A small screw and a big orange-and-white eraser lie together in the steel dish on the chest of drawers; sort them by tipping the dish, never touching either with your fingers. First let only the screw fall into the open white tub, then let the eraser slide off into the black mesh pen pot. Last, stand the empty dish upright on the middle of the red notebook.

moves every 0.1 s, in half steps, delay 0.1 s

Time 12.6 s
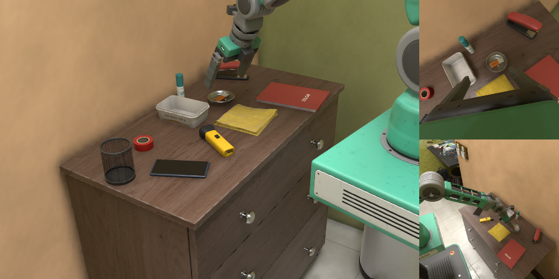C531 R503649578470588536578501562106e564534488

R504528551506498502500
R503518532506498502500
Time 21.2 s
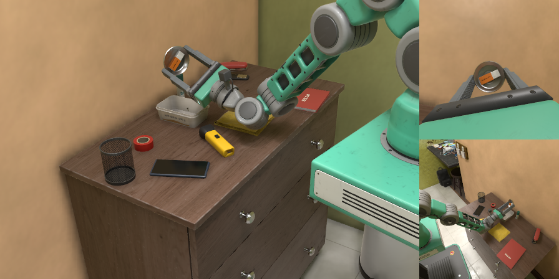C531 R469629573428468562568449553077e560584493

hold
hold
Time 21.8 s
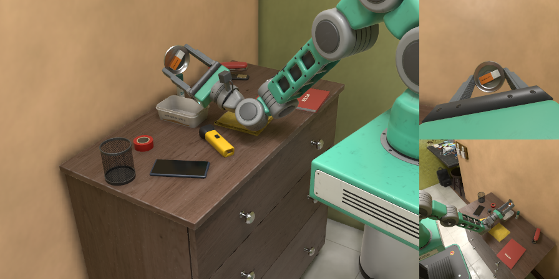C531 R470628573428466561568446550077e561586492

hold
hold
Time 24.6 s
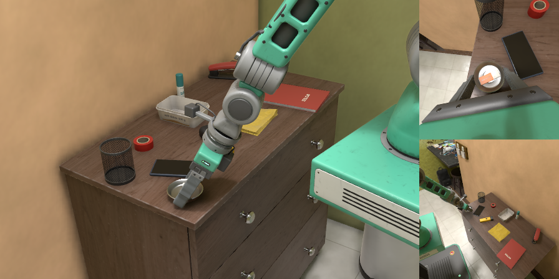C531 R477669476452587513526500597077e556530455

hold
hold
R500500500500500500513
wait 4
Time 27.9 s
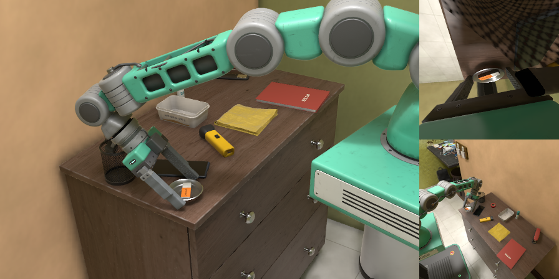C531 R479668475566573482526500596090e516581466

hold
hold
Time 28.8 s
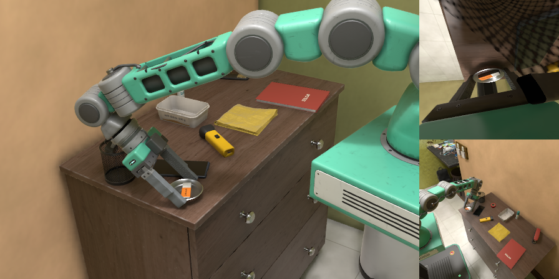C531 R479668475566573482526500596077e516581465

R500500500500500500490
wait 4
R500488500502500507500
R500472500504500514500
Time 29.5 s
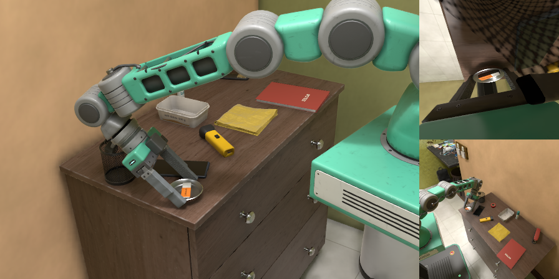C531 R479668475566573482526500596077e516581465

R499452502507500521500
R498440501507500527500
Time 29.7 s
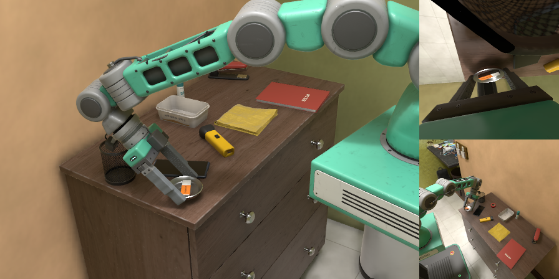C531 R479666475562576483526500596077e517573465

R496428501507500533500
R491410504511500543500
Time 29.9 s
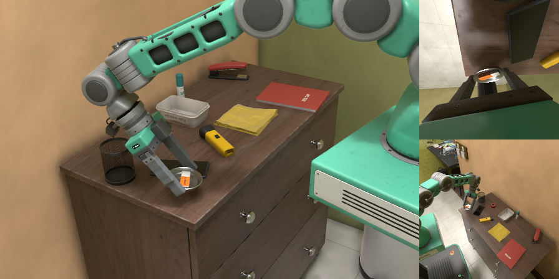C531 R479661476557581485526500596077e521559464

R473402513515502552500
R446416529516504554500
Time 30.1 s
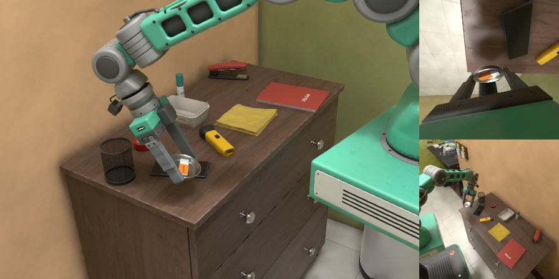C531 R478651476541591489526500596077e529544462

R419446544515506552500
R396474554514508547500
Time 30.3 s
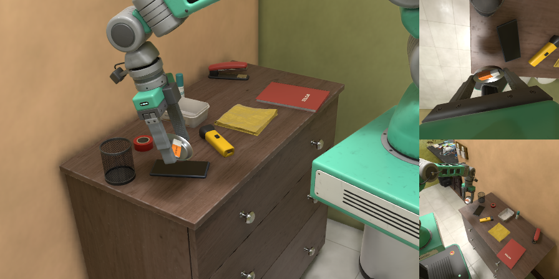C531 R473641478521598494528500596077e538533460

R391496555511508543500
R388506558511508541500
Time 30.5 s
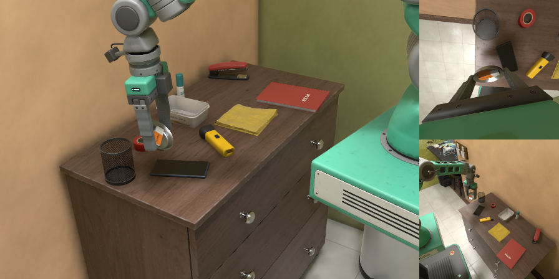C531 R465638483507600498530500595077e541531461

R395506556512508545500
R410504547512506553500
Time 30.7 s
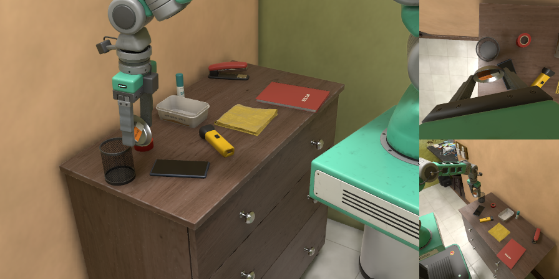C531 R450639491489599503534501594077e539533463

R433502533512506560500
R459498520512506561500
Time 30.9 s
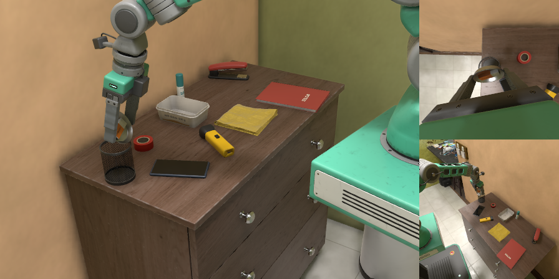C531 R440639496470595508535503593077e540534464

R479498509508506558500
R491498504506504552500
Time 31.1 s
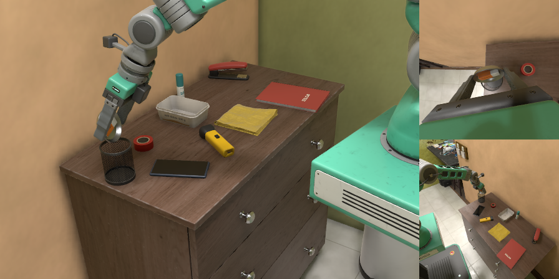C531 R435639498450586513536507593077e544532463

R498498499506502545500
R499498498505502541500
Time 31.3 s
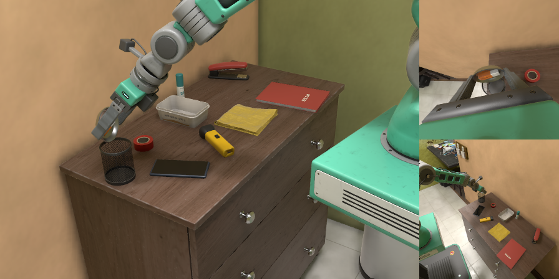C531 R434639499435574516536512592077e547531463

R498498499504502537500
R499498502504502530500
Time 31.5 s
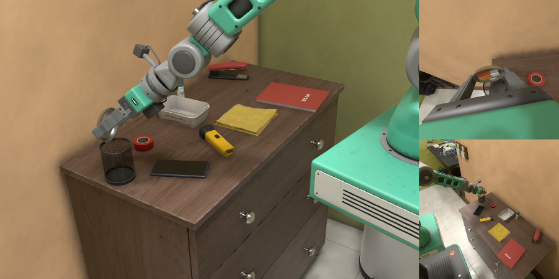C531 R434639499424563518535515592077e549532463

R500498500501500525500
R500498500501500517500
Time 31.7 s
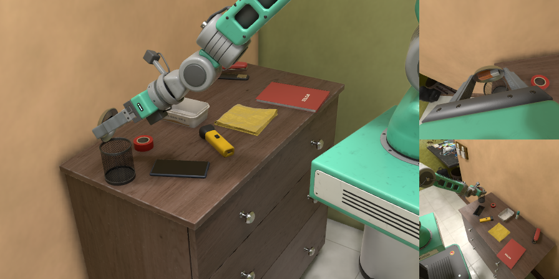C531 R434639499418553520534518592077e549533464

R500500500501500511500
hold
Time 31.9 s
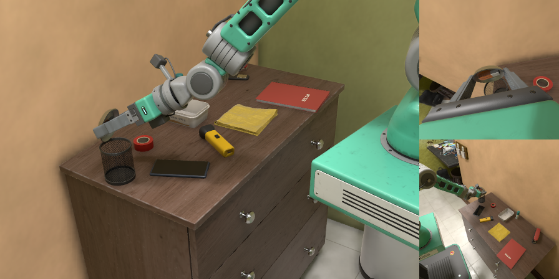C531 R434639499414547520532520593077e548535465

hold
hold
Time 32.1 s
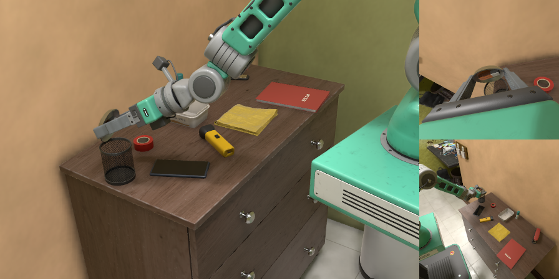C531 R434638499413545520532520593077e548536465

R493500502
R486500504499500502500
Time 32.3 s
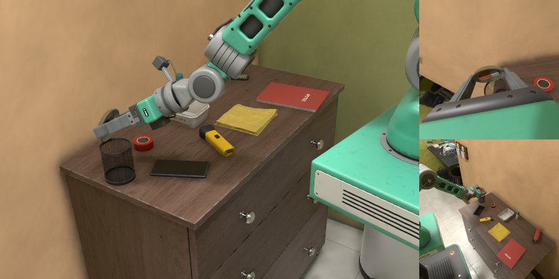C531 R434639499413545520532520593077e548536465

R479504507499500504500
R474508509500500506500
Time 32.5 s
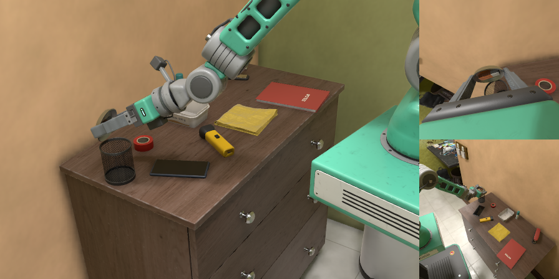C531 R432639499413545520532521593077e547536465

R479518509
R489528503
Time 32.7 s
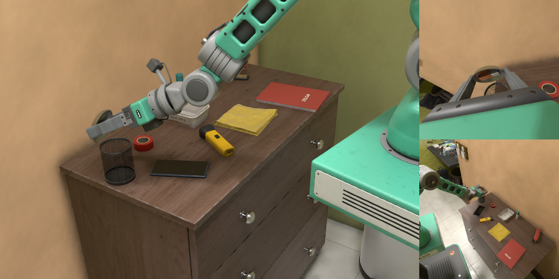C531 R429640500412543520531521593077e545539466

R498530499
R504528499
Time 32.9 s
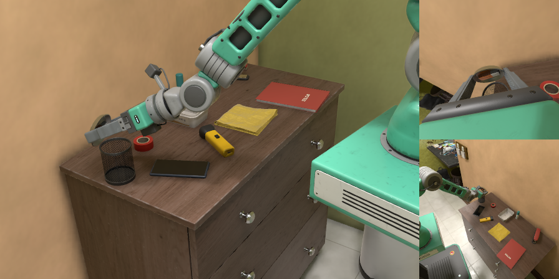C531 R428644501412543520531521593077e543541467

R504520499
R504512499
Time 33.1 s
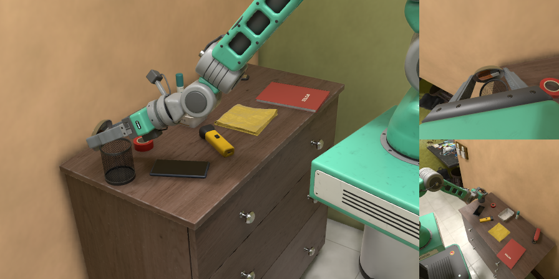C531 R429646501412543520531521593077e542543468

hold
hold
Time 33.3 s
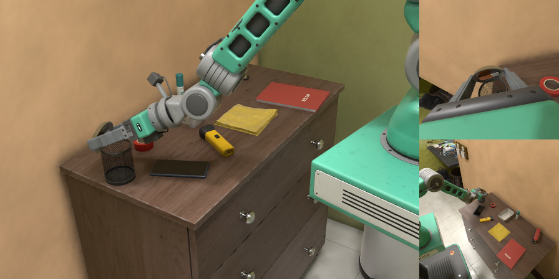C531 R429647500412542520531521593077e542544468

hold
R501502498
R502504499
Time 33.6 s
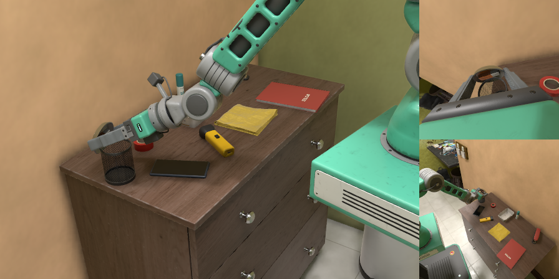C531 R429647500412543520531521593077e542544468

R502504501
R500504500
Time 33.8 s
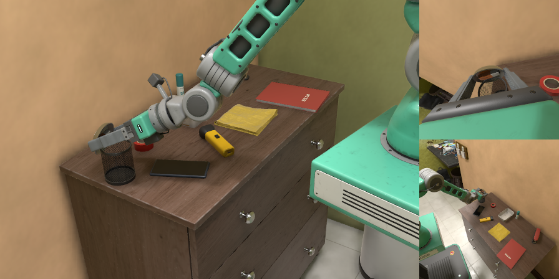C531 R429648500412543520531521593077e542544468

R500506500
R500508500500500500500
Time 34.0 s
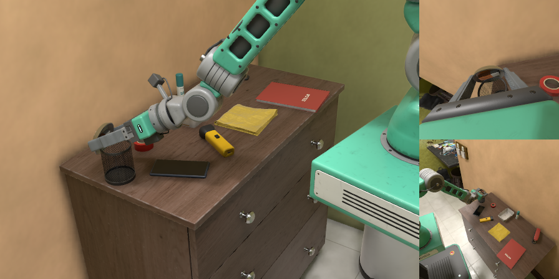C531 R429648500411542520531521593077e542545468

hold
hold
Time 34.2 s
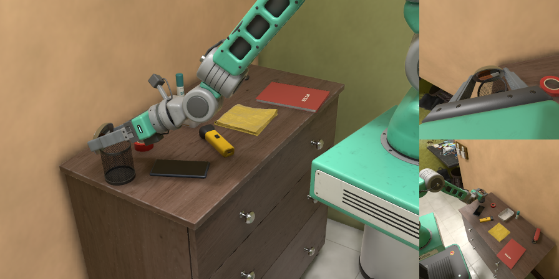C531 R429648500411541520531521593077e541545468

hold
R502508499
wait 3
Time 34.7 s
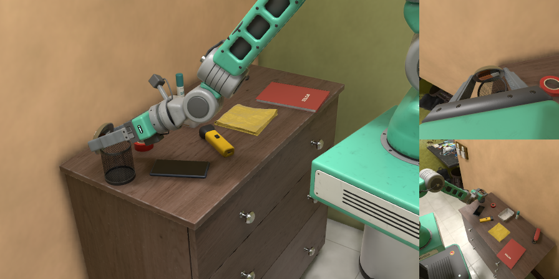C531 R429648500411541520531522593077e541545468

hold
R502510501499500498500
R502512501
hold
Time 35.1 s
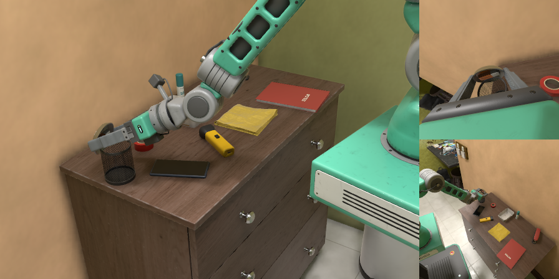C531 R429648500411541520531522593077e541545468

R502514499499500496500
hold
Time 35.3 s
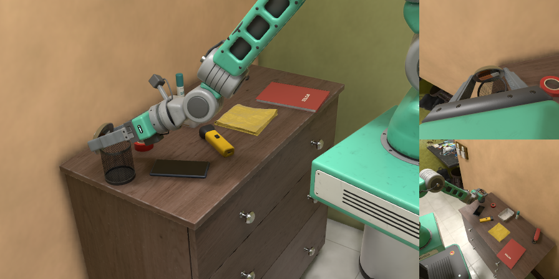C531 R429648501411541520531522593077e541545468

hold
hold
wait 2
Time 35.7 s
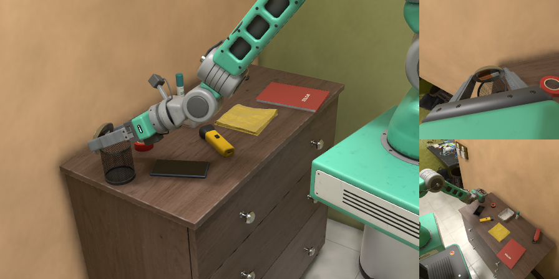C531 R429648501411541520531522593077e541545468

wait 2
R502516499
R502518499
hold
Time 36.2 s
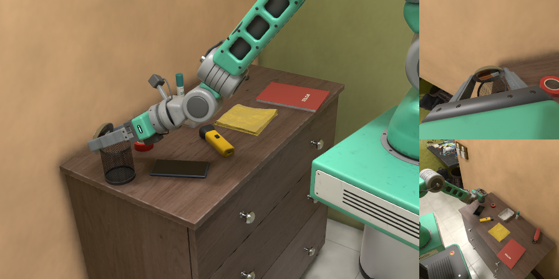C531 R429648501411541520531522593077e541545468

R505518497498500493500
hold
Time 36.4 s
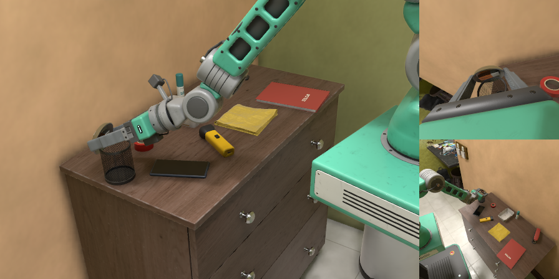C531 R429648501411541520531522593077e541546468

hold
hold
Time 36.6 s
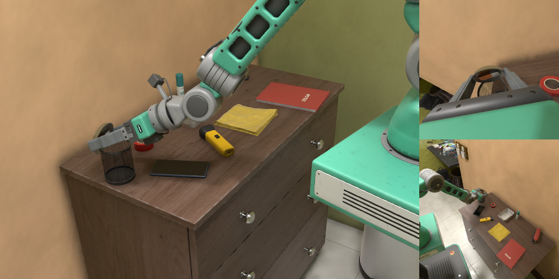C531 R429648501411542520531522593077e541545468

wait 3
R503520497
R503522497
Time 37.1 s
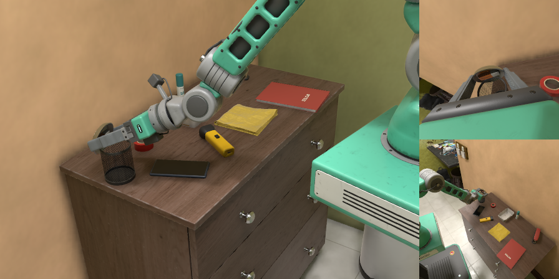C531 R429648501411542520531522593077e541545468

R505524497
R505524497498500493500
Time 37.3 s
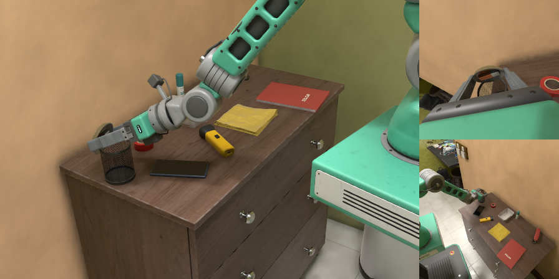C531 R429648501411542520531522593077e541545468

hold
hold
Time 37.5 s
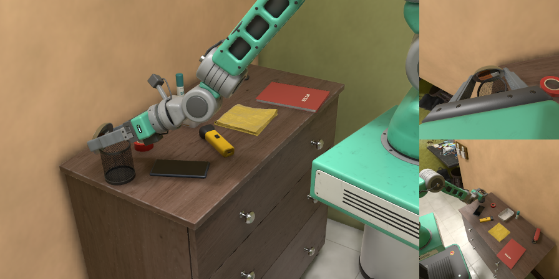C531 R429648501411542520531522593077e541545468

hold
hold
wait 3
